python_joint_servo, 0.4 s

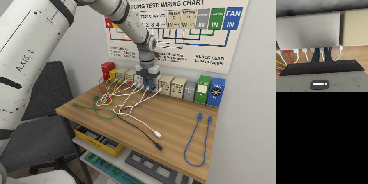R joints 43 43 84 1 49 -1, 526 -433 48, 6 -4 -100, -67 -74 -1, 16. Torso joints 426. Base. Camera -108 -260 398, 85 -16 -50, -21 -98 -5
arm.servo_j([0.754, 0.754, 1.459, 0.017, 0.856, -0.024])
arm.gripper.move(0.016)
torso.move(0.426)
base.move(0.000, 0.000, 0.000)

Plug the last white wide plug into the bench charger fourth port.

arm.servo_j([0.757, 0.763, 1.442, 0.030, 0.864, -0.036])
arm.gripper.move(0.000)
